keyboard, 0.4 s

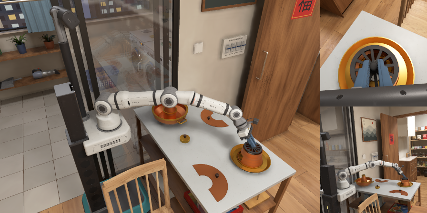R 518 932 963, 53 80 -30, -49 0 -87, 15. Base. Camera 1059, -1 56 83, 100 2 0

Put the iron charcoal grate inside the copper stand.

> f25 x15
